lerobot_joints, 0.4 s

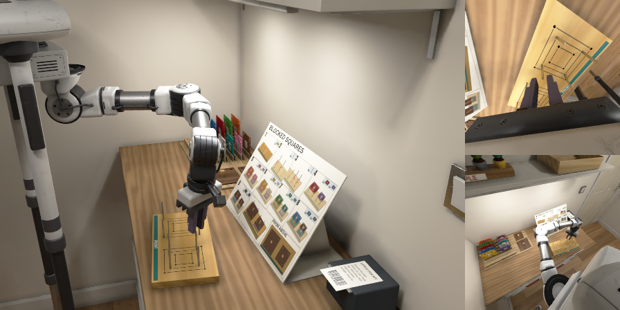R joints 27 92 94 89 82 94 -41, 413 -495 95, -5 17 -98, -96 -27 0, 18. Torso joints 648. Base. Camera -34 -1385 702, 49 78 -38, 85 -53 0
{"j1.pos": 26.7, "j2.pos": 91.6, "j3.pos": 93.6, "j4.pos": 88.8, "j5.pos": 81.6, "j6.pos": 94.0, "j7.pos": -41.2, "grip.pos": 17, "t1.pos": 647.5, "forward.pos": 0.0, "left.pos": 0.0, "turn_left.pos": 0.0}

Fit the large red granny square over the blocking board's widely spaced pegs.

{"j1.pos": 17.9, "j2.pos": 94.7, "j3.pos": 90.9, "j4.pos": 94.6, "j5.pos": 79.0, "j6.pos": 96.6, "j7.pos": -38.5, "grip.pos": 17, "t1.pos": 647.5, "forward.pos": -0.3, "left.pos": 0.0, "turn_left.pos": 0.0}
